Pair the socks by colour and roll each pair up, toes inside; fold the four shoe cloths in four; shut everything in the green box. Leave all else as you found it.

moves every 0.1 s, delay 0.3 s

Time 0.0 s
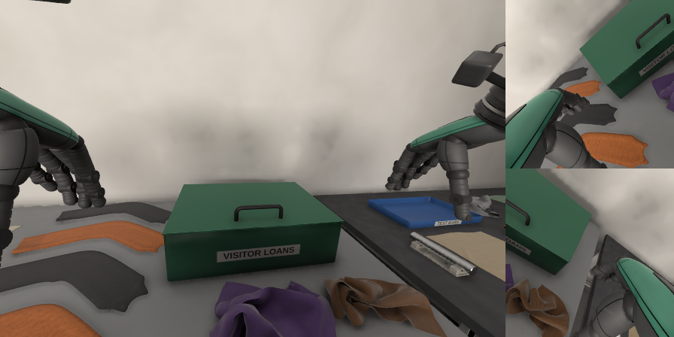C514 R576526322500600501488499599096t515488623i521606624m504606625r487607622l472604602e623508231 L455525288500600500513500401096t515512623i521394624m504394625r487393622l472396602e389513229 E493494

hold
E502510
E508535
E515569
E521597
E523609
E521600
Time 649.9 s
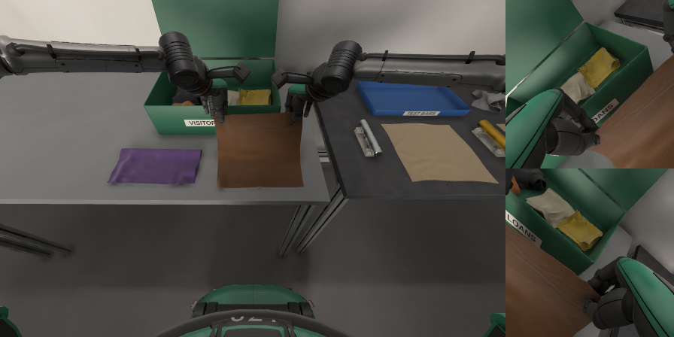C554 R531587358495600498484501599000t516546621i521559624m504557624r487555621l472557609e605521282 L483584357505600499486500401000t514461626i520449626m505451626r487453622l473452609e408516285 E500546

L500499499
hold
hold
hold
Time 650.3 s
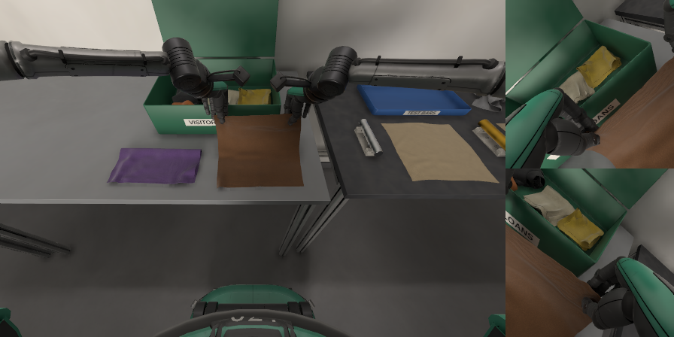C554 R531589359495600499484500599000t516546621i521559624m504557624r487555621l472557609e604523284 L482585359505600499486500401000t514461626i520449626m505451626r487453622l473452609e409517286 E500546

R500499500 L501500500
hold
hold
hold
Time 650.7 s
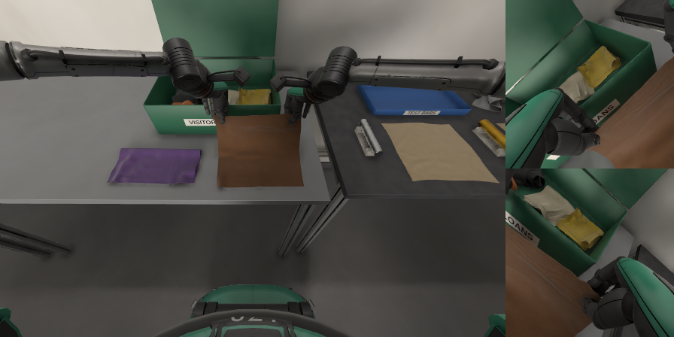C554 R531589359495600499484500599000t516546621i521559624m504557624r487555621l472557609e604522284 L483586359505600499486500401000t514461626i520449626m505451626r487453622l473452609e409517286 E500546

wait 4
R501500496501500500500 L500499496
R502500492502500500500 L500499491501500500500
R502501487503500501500 L501500485503500500500
R501504482504500501500 L500504480504500500500
R501508478506500501500 L500509476504500499500e490502493
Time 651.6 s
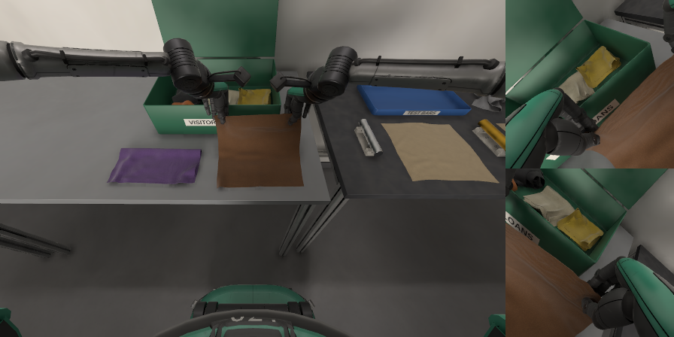C554 R531589359495600499484500599000t516546621i521559624m504557624r487555621l472557609e604523283 L483586358505600499486500401000t514461626i520449626m505451626r487453622l473452609e409517286 E500546

R501511476507500501500 L501513473505501499500e488505492
R501514476508500501500 L501516471506501499500e488509492
R500515476508500501500 L500518471506500499500e490512493
R500517475508500501500 L500520472507500499500e491514494
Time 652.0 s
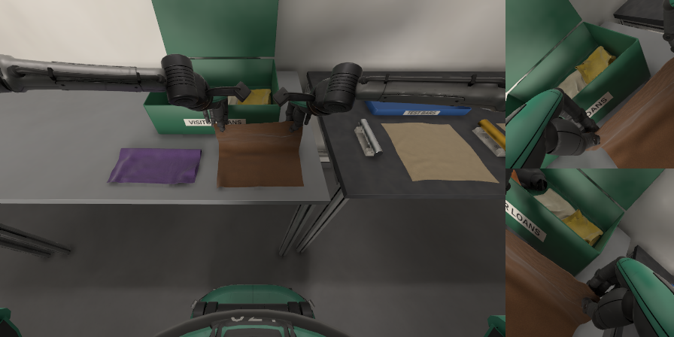C554 R531591352494600506484493599000t516546621i521559624m504557624r487555621l472557609e609524279 L483588351506600505486505401000t514461626i520449626m505451626r487453622l473452609e405518283 E500546

R501518476508500501500 L501521473507500499500
R501518477509500501500 L501521474506500499500
R501517479509500502500 L501520475506500499500
R500516480508500502500e504513492 L500519478506500499500
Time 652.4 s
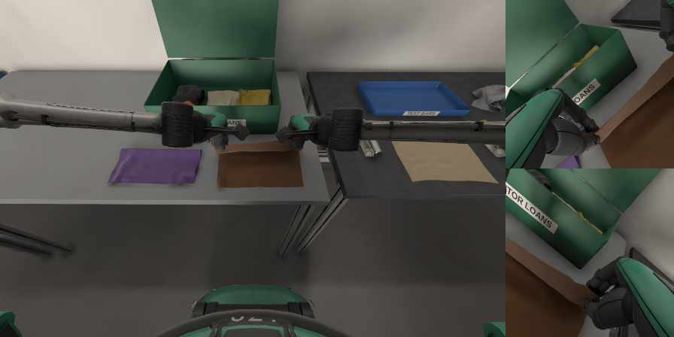C554 R532599341492598519485479597000t516546621i521559624m504557624r487555621l472557609e615532273 L483596338507598516486517402000t514461626i520449626m505451626r487453622l473452609e399525280 E500546

R500514483507500501500 L500516481506500499500
R500511487506500500500 L500513484505501499500
R500509489504500500500 L500511486503501499500
R500506492503500501500 L500507491502500500500e501505501
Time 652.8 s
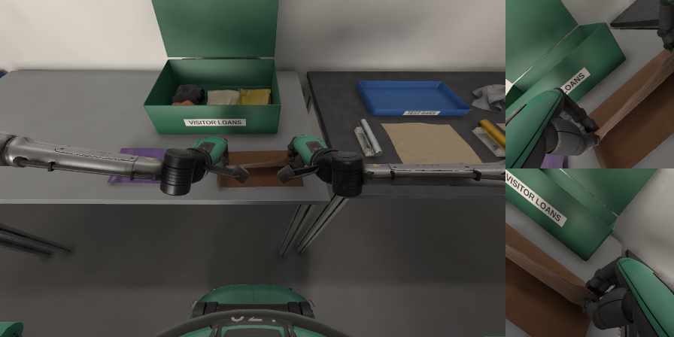C554 R532606333489594532485467593000t516546621i521559624m504557624r487555621l472557609e617538269 L483605328508596525487526404000t514461626i520449626m505451625r487453622l473452609e398533278 E500546

R501505494 L500505494502500500500e502502502
hold
L500500499
hold
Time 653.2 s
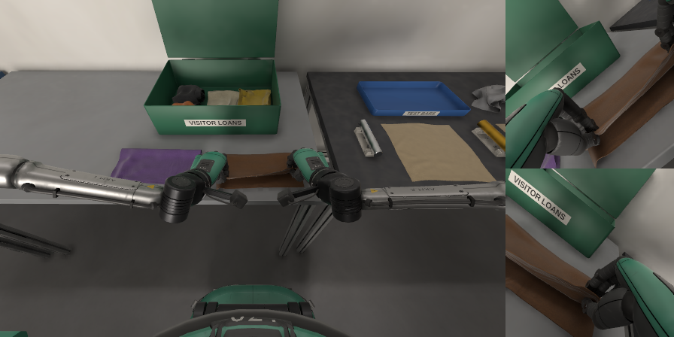C554 R532609329489592537486462591000t516545621i521559624m504557624r487555621l472557609e618541268 L483608324509595530487531406000t514461626i520449626m505451625r487453622l473452609e398535278 E500546

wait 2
R500499500 L500499499i500510496m500505498l500499500
R500498499t500500501i500496499m500501500r500502500l500502500 L500498499t502484495i500508497m500503498r500499500l499498500
R500497498t499491502i500501500m500504501r500506500l500506500 L500497499t501496498i500498500m499496500r500492500l499492501
R500497497499499500500t499487503i500503501m500505501r500507500l500506500 L500497498499500500500t500496499i500499500m499497500r500495500l499495500
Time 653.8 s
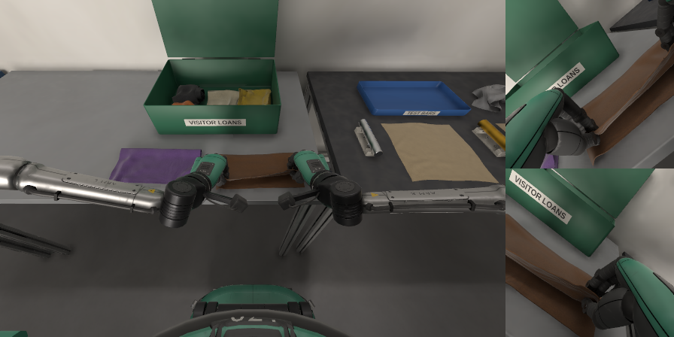C554 R532609328489592537486462591000t516545621i521559624m504557624r487555621l472557609e618541268 L483609323509595531486532406000t514461626i520449626m505451625r487453622l473452609e398535278 E500546

R500497495t500483502i500509501m500508501r500509500l500507500 L500497497t500503499i500493500m500492500r500490500l501494500
R500497494499499499500t500492502i500503501m500503501r500503500l500504500 L500496497499501500500t501498498i500492501m500497500r500498500l501499500
R500497493t500492500i500506500m500506500r500506500l500508500 L500496496498501500500t502504498i500489498m500494500r500494500l500494500
R499496493498499500500t500498500i500502500m500502500r500502500l500504500 L500496496498501501500t501500499i500497499m500499500r500499500l500498500
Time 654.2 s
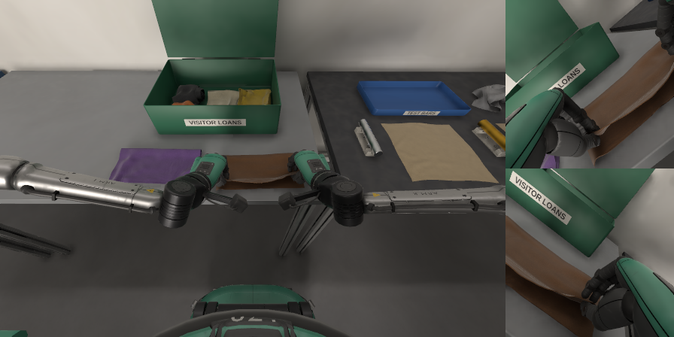C554 R532609327488592536485462591006t515538623i521559625m504560625r487560621l472561609e618541267 L483608322509595530487531406000t514462626i521450625m504448625r487448622l472446609e398535278 E500546

R500496492497499500500t500493500i500507500m500507500r500508500l500508500 L500495496498501501500t500506501i500496500m500494500r500494500l500493500
R500495492497499500500t500498500i500502500m500502500r500502500l500501500 L500494497498501500500t500504501m500496500
R500493491497499499500t500494500i500506500m500506500r500506500l500506500 L499491498497501500500t500510500i500493500m500491500r500491500l500492500
R500490493496498499500t500498500i500501500m500501500r500501500l500501500 L497487498496502501500t500502500i500499500m500498500r500498500l500498500
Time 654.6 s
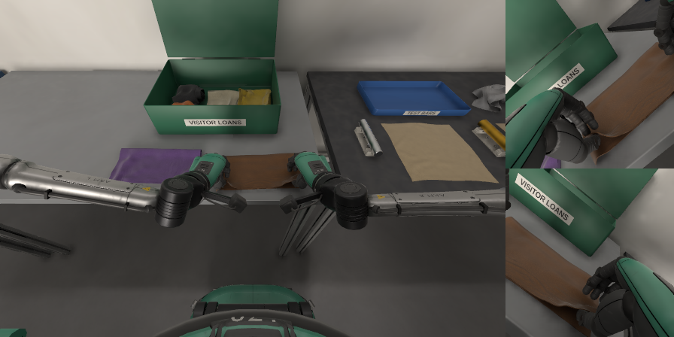C554 R532607324489593534484464592024t515527624i521567625m504566625r487567621l473569610e620539266 L484606321509596527485529405006t515463624i521441625m504443625r487442622l472441609e397533277 E500546

R500482496493497499500t500494500i500506500m500506500r500506500l500506500e504483497 L493479499494503502500t500506500i500495500m500495500r500495500l500494500
R500473499489495498500t500498500i500502500m500502500r500502500l500502500 L489472502491504502500t500502500i500498500m500498500r500498500l500497500
R500463502487494496500t500494500i500506500m500506500r500506500l500506500 L486464504489505502500t500508500i500492500m500493500r500492500l500492500
R499460504486494496500 L485461505488506503500t500512500i500488500m500489500r500489500l500489500e487470480
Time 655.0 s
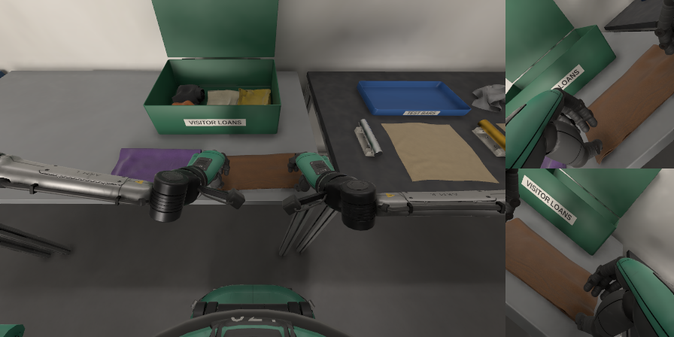C554 R532604320489595528481470594034t515522624i521571625m504571625r487572622l473574610e621535264 L483602319509597522482523404019t515470624i521437625m504436625r487436622l472435609e394529274 E500546

R498472503490496498500 L490473503492504502500m500490500r500490500l500490500
L497490501
L500499500499500500500
hold
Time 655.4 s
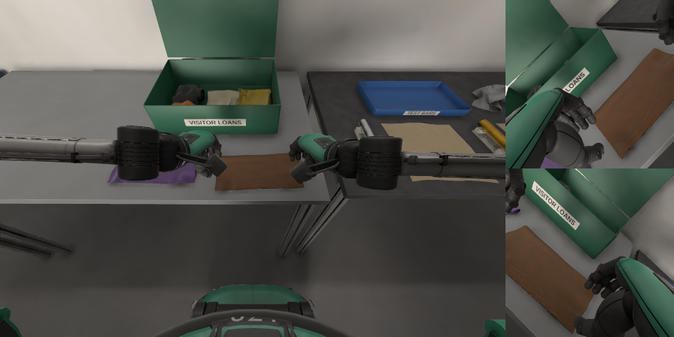C554 R532589321492599510473488595046t515517624i521577626m504577625r487578622l473580610e622525264 L477587320506600507474508404038t515480625i521426625m504427625r487426622l472424609e389518267 E500546

hold
R500500499
hold
hold
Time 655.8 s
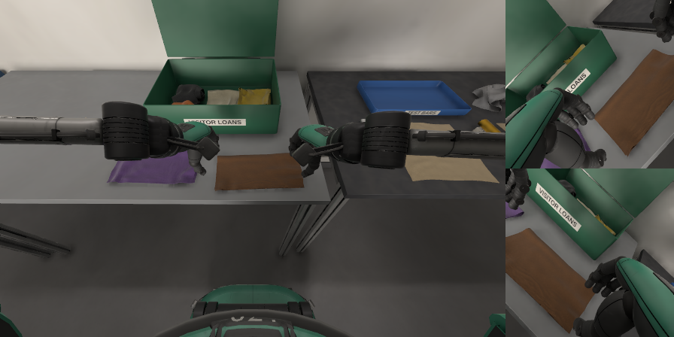C554 R532588321492599508472490596047t515516624i521578626m504578625r487578622l473580610e622525264 L476586320506600505474506404046t515484625i521423625m504423625r487422622l472421609e388518266 E500546

hold
L500500499
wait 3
R498499501500496500500 L495500502500504500500
R495499503500493500500 L490499503500507500500m500499500r500499500l500499500
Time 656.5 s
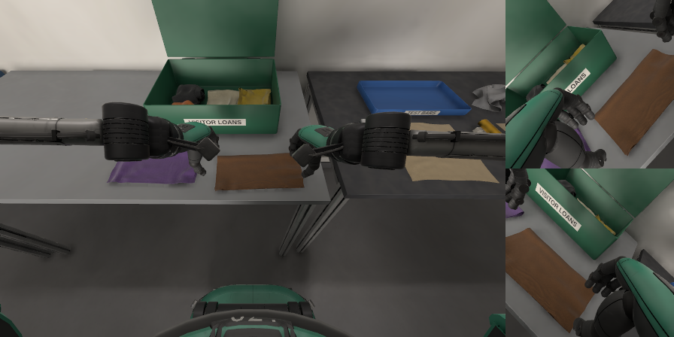C554 R532588321492599508472490596047t515516624i521578626m504578625r487578622l473580610e622525264 L477586320506600505474506404046t515484625i521423625m504423625r487422622l472421609e388518266 E500546

R493499504500491499500 L487498504500509500500
R492499504500489499500t500499500i500501500m500501500r500501500 L485498505500510500500t500501500i500499500
R491499505500488499500 L483500506500511501500
R491500505500487499500l500501500 L482500506500513501500m500499500l500499500
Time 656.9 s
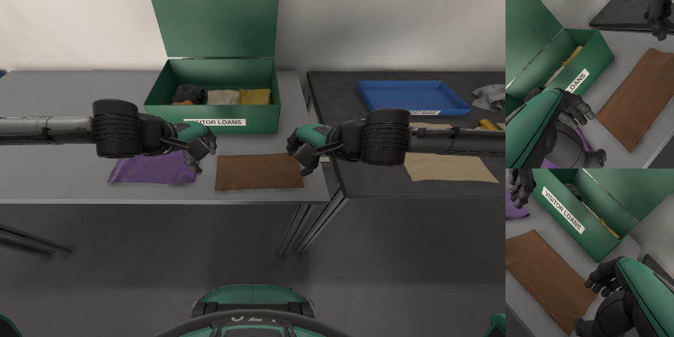C554 R530588322492599507464490593047t515516624i521578626m504578625r487578622l473580610e621525264 L473586321506600504465506406046t515484625i521423625m504422625r487422622l472420609e385519262 E500546

R490501505500486499500e495494507 L481500506500514501500
R489501506500485500500t500499500i500501500r500501500e494493508 L480500507501514501500t500501500i500499500r500499500
R489502506500485499500 L479500508501515501500
R489504506500484499500m500501500l500501500 L478502508500515501500m500499500r500499500l500499500
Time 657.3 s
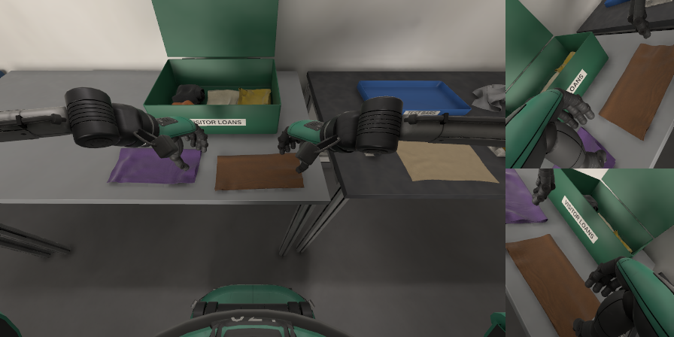C554 R526588324493600505447492584048t515515624i521579626m504579625r487579621l473581610e620524267 L465586324506600503448505415048t515485625i521422625m504422625r487422622l472419609e381521254 E500546

R489503506500483499500 L478502509500516501500
R489504506500483499500t500499500i500501500m500501500r500501500 L478503508500516501500t500501500i500499500r500499500
R489506506500484499500 L477504508500516501500
R489507506500483499500m500501500l500501500 L477505508500517501500t500501500i500499500m500499500r500499500l500499500
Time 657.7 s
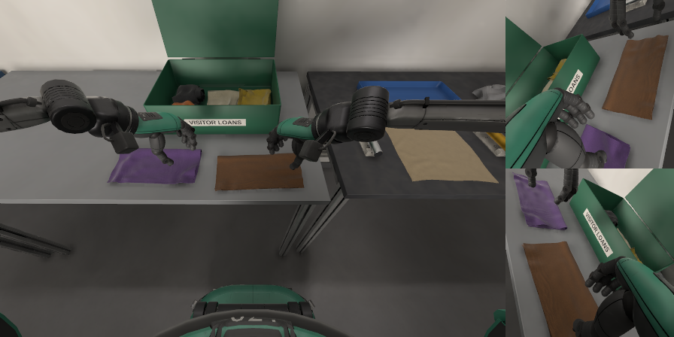C554 R522589326493600504430493571050t515515624i521579625m504579625r487580621l473582610e617522270 L458587327506600502433505426049t515485625i521421625m504421625r487421622l472418609e380522250 E500546

R490507506500483499500e488500513 L478506509501517501500
R490508506501483499500t500499500i500501500e489502512 L479508509501517501500t500501500i500499500r500499500
R491508506501484499500 L480509509500517501500
R492508505500484499500m500501500r500501500 L481509509500516502500t500501500i500499500m500499500r500499500l500499500
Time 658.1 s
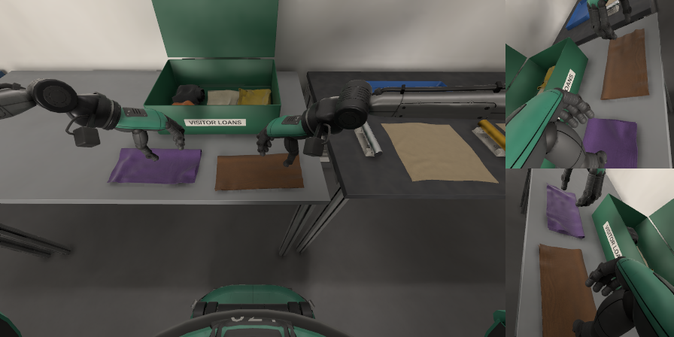C554 R517592328495600502414494551051t515514624i521580625m504580625r487581621l473583610e612521276 L448588330505600501417505445051t515486625i521420625m504420625r487420622l472418609e379523250 E500546

R493509504500484499500 L483510508500515502500
R493510503500484499500t500499500l500501500 L484511508500515501500t500501500i500499500
R493509503500486499500 L486512507500514501500
R494508503500487499500 L488512506500513501500t500501500r500499500
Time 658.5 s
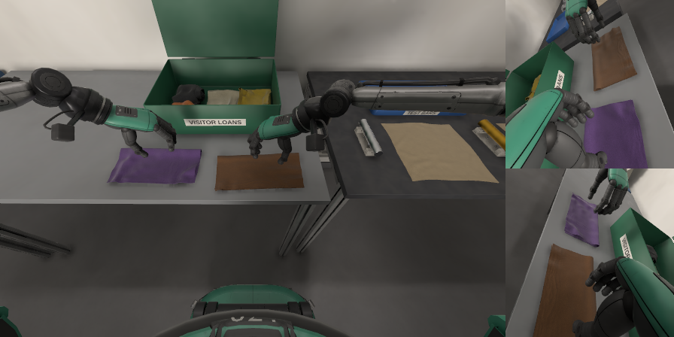C554 R513596331496600501404496526053t515513624i521581625m504581625r487581621l473583610e606525282 L439593334504600501405504469053t515487625i521419625m504419625r487419622l472416609e382525255 E500546

R495508503500487499500 L489513506500512501500
R496508502500488499500i500501500m500501500r501501500 L491512506500511501500e509502515
R496507502500490500500 L493511505500510501500e508502512
R497505502501492500500r500501500 L494509503501508501500e507501512
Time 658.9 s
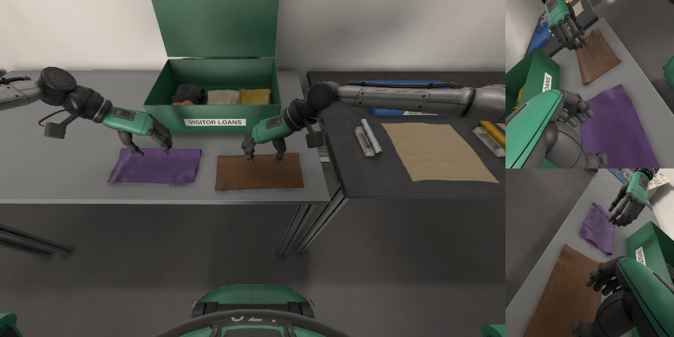C554 R511600332498600500400498509054t515513624i521581625m504581625r487581621l473584610e602530285 L434597337503600500401503486054t515488625i521419625m504419625r487418622l472416609e384526260 E500546

R499504501 L497506501500505501500e504501506
L499501501
L500500500500500500500
hold
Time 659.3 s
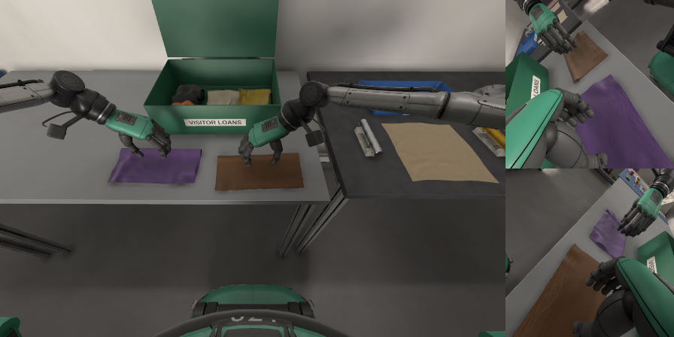C554 R509603333498600500400498495054t515512624i521582625m504582625r488582621l473584610e598534288 L431602339503600500400503500054t515488625i521419625m504419625r487418622l472416609e387527266 E500546

R500501499 L500501499
R499510497e498501501 L502510496
R499519496 L503519494
R499519497 L502520496
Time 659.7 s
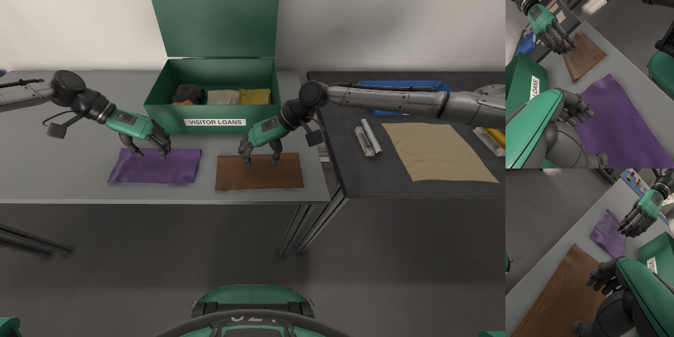C554 R509602333498600500400498495054t515512624i521582625m504582625r487582621l473584610e598534288 L431602339502600500400502500054t515488625i521419625m504419625r487418622l472416609e388528266 E500546

R500515499 L501515499
R500509500 L500509500
R500506499 L500506499
Rt501499500 L499505499m500499500
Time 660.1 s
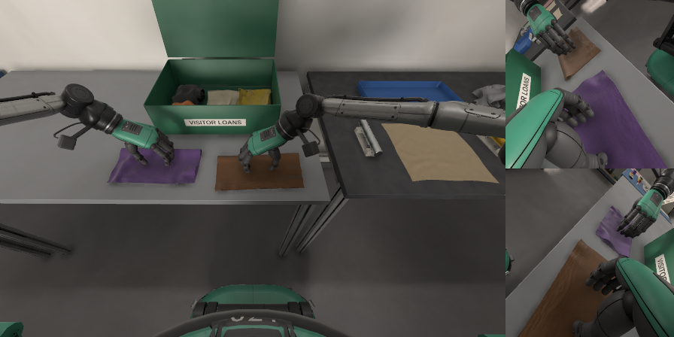C554 R508609332498600500400498495054t515512624i521582625m504582625r487582621l473584610e597536288 L432609337502600500400502500054t515488625i521419625m504419625r487418622l472416609e388530267 E500546

R500503500t501502500i500498500m500498500r500498500l500499500 Lt500498500i500502500m500501500r500502500l500502500
Rt501506500i500497500r500494500l500494500 Lt501494500i500503500r500506500l500506500
Rt502512499i500494499m500497499 Lt501489499i500506500m500503500
Rt502516498i500493499m500496499r500495500 Lt501484498i500508499m500504499r500505500
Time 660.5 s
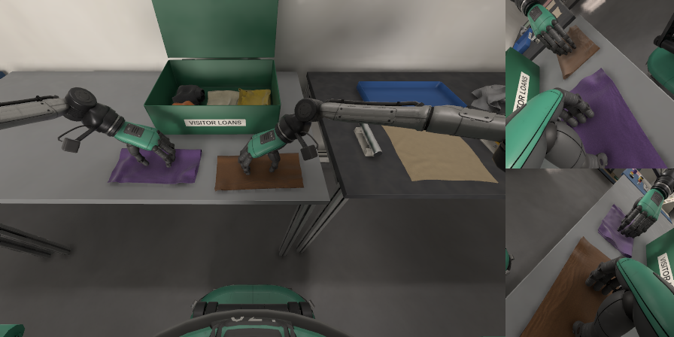C553 R508611332498600500400498495055t514512624i521582625m504582625r487582621l473584610e596537289 L432611338502600501400502500054t515488624i521419625m504419625r487418622l472416609e388531268 E500546

Rt502515498i500493499m500495499r500497500l500497500 Lt501485498i500508499m500505499r500503500l501503500
Rt501511499i500494500m500495500r500496500l500496500 Lt501489498i500508499m500506499r500505500l501504500
Rt500508499i500494500m500495500r500495500l500495500 Lt501492499i500507500m500505500r500505500l500505500
Rt500506499i500494500m500495500r500495500l500495500 L499504499500500500500i500507499m500505500r500505500l500505500
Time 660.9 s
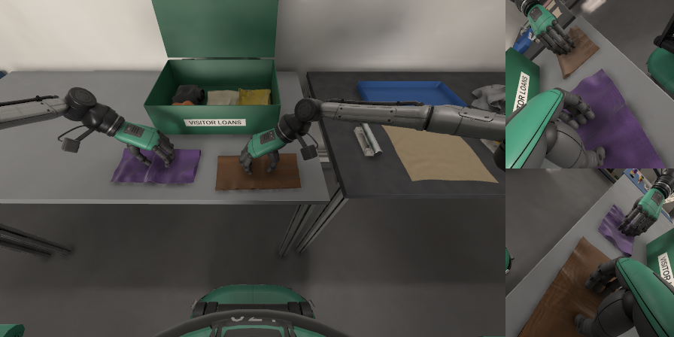C554 R508611332499600500400499495035t516526623i521574625m504577624r487576621l473578610e596537289 L432611338503600500400503500036t515475623i521425625m504423624r487425622l472423609e388531268 E500546

Rt500505499i500494499m500495500r500495500l500495500 Lt500495500i500506500m500504501r500504500l500505500
Rt500504499i500495499m500495500r500495500l500495500 L498504500500500500500t500496499i500506499m500504500r500504500l500504500
Rt500504499i500496499m500496500r500496500l500496500 Lt500496499i500505500m500504500r500504500l500504500
Rt500504500i500497500m500497500r500497500l500496500 Lt500496499i500505500m500504500r500504500l500504500
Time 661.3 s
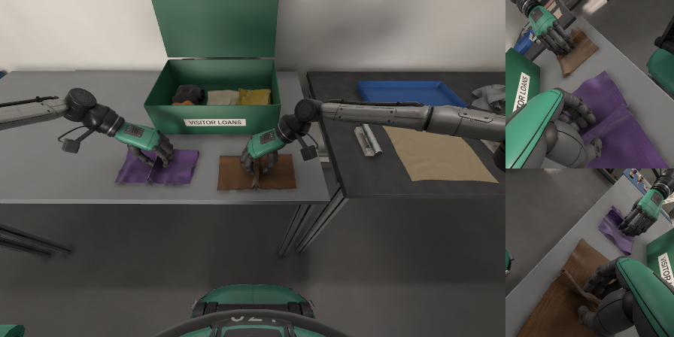C554 R508612332498600500400498495021t516534622i521567624m504571624r487570621l473572610e596538288 L432611338504600501400504500022t516468622i521432624m504430624r487431622l472429609e388531267 E500546

Rt500503500i500497500m500497500r500497500
R501501500499499500500t500503500i500497500l500497500 Lt500497500i500503500m500502500r500503500l500503500
Rt500503499i500496499m500497500r500497500 L498503499499500500500t500497500i500503500m500502500r500503500l500503500
R500501501500500500500t500503499m500497500r500497500l500497500 Lt500497500i500503500m500502500
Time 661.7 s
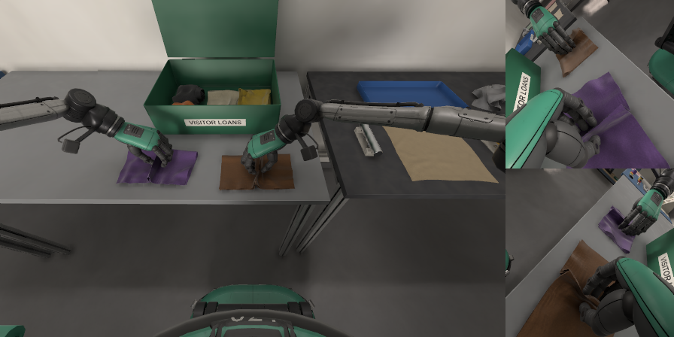C554 R508612332498600500400498495013t516537621i521564624m504567624r487566621l473567610e596538288 L432611338504600501400504500013t516464621i521437624m504434624r487435622l472433609e388531267 E500546

Rt500503500i500497500 L498503500t500497499i500503499m500503500r500503500l500502500
Rt500503500m500498500 Lt500497499i500503499l500502500
R501501500i500497500m500498500r500499500l500499500 Lm500502500r500502500l500502500
Rt500504499i500496499m500497500r500498500l499498500 L499503500500500500500
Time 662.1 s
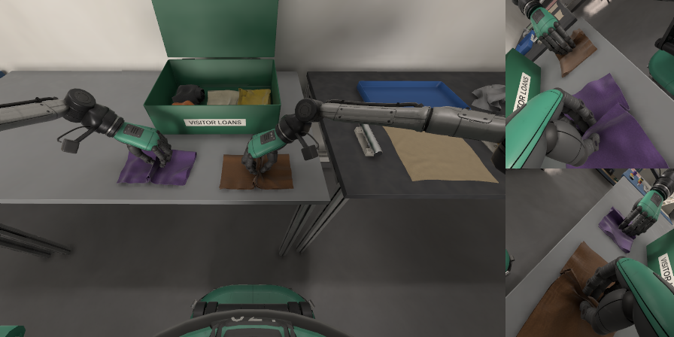C554 R508612332498600500400498494008t516540621i521561624m504564624r487562621l473564610e596538288 L432611338505600500400505500007t516460621i521440624m504437624r487439622l472437609e388531267 E500546

Rt500504499m500497500 Li500503500
Ri499495499m500497500r500498500l500498500 Lr500501500l500501500
Rt500505499m500497499r500498500 Lt500497499m500501500
Rl500499500 Lr500501500l500501500
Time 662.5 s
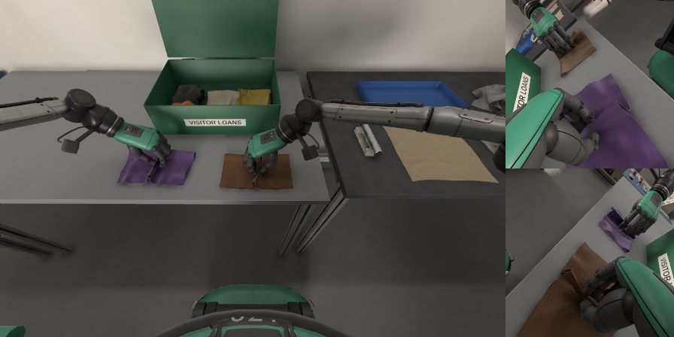C554 R508611332497600500400497494007t516540621i521561624m504563625r487560622l472562610e597538288 L432611338505600500400505500005t516460621i521441623m504439623r487440622l472438609e388532268 E500546

Rm500497499l500499500 Lm500502500
Rt500505498i500494498m501497499r500499500l500498500 Lt501496499i499503499r500501500l500501500
R500502501500500500500t500506498
Rm500497499r500499500 Lr500501500
Li500503500l500501500
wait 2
R500500500 L498502500t501496499i500504499m500502500r500501500
R500498500 L498500500
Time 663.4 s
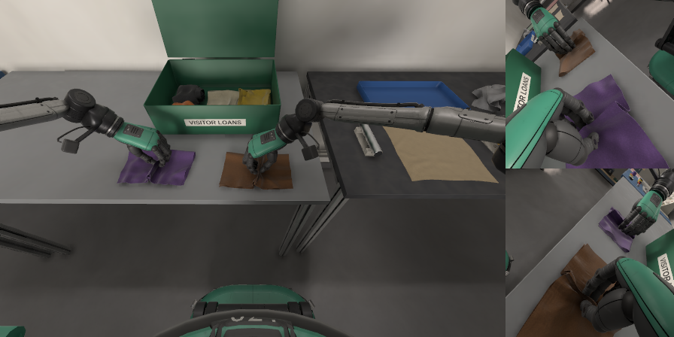C554 R508611332497600500400497494005t516541622i521560624m504561624r487557622l473559610e597538288 L432611338505600500400505500003t515459621i521442624m504441624r487442622l472441609e388532268 E500546

R500496500 L499497500t501495499l500501500
R500494500 L500495500i500504499r500501500
R500491500 L500492499m500501500r500502500
R500489500 L500489499500500501500t501495499m500502500l501501500
R500486500 L500486500i500505499
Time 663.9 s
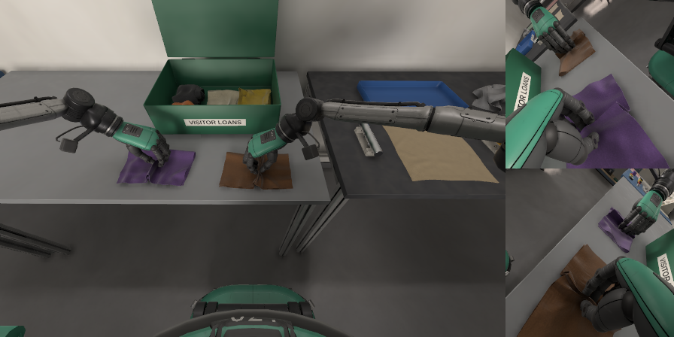C554 R508611332497600500400497494004t515541622i521560624m504561624r487557622l473559610e597537288 L432610337505600500400505500001t516459621i521443624m504442624r487443622l472441609e388531267 E500546

R500485500e501489500 L501484500500500501500l500501500
R500482500499500499500 L500482500t501494498m500502500r500501500l500502500
R500479500 L500479500500500501500t501493497i499506498m500503499r500502500
R500477499500500499500 L500478500500500501500
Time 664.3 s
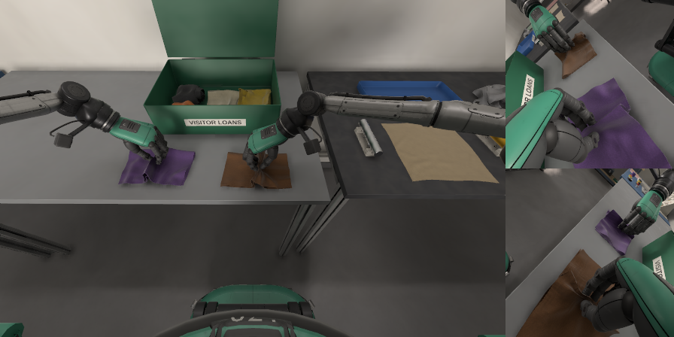C554 R508605332497600500400497494004t515541622i521560624m504560624r487557622l473559610e598534288 L431605337504600500400504500001t516459622i521443625m504443624r487445622l473443609e387529265 E500546

R500475500 L501475501500500502500l500501500e498490496
R500473500500500499500 L501472500e499487498
R500473500 L501472500500500501500
R500482500500500499500 L500482500500500501500
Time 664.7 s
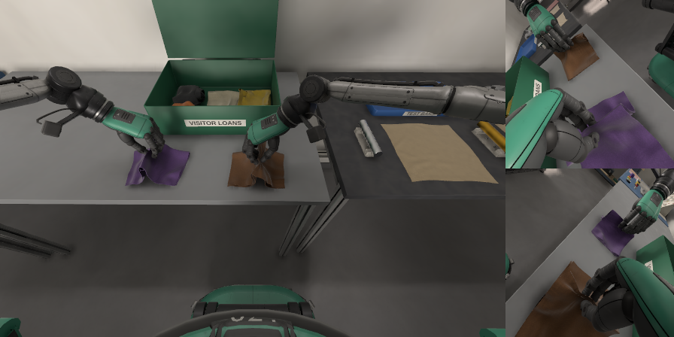C554 R509598332499600500400499494004t515541622i521560624m504560624r487557622l473559610e598531288 L431598338502600500400502500001t516459622i521443625m504443624r487446622l473444609e386527264 E500546

R500494500
Lt501492498
R500500500
hold
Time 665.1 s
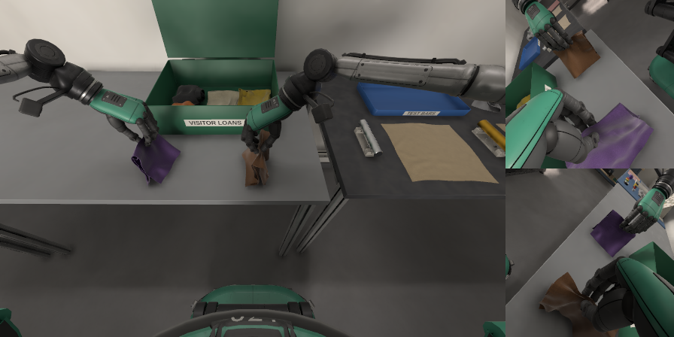C554 R509588332500600500400500494004t515541622i521560624m504560624r487557622l473559610e599526287 L431587338500600500400500500001t516459622i521443625m504444624r487447622l472445609e386523263 E500546

Li500507498r500501500
Lt501492497m501503499l500501500
hold
hold
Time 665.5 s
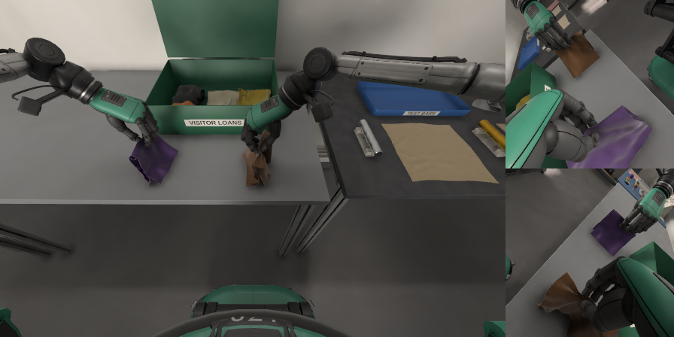C554 R509588332500600499400500494004t515541622i521560624m504560624r487557622l473559610e599526287 L431587338500600500400500500000t516458623i521443625m504444624r487447622l472445609e386523263 E500546

hold
hold
hold
hold
